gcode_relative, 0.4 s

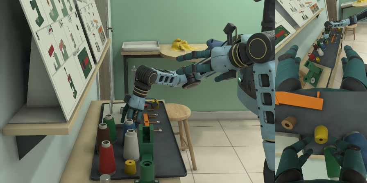R 542 -140 52, 35 6 -93, -17 98 0, 46, tips 18 -31 131, 19 31 131, -19 31 131, -19 -31 131. L 333 230 383, 48 -77 -42, -87 -39 -29, 112, tips 19 66 131, 19 -66 131, -19 -66 131, -19 66 131. Base. Camera 519 1091 621, -1 -94 -33, -100 2 -2

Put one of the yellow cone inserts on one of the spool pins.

T1 G91 G1 X0.0 Y0.1 Z-1.5 A0.0 B0.0 C0.0 S45.9
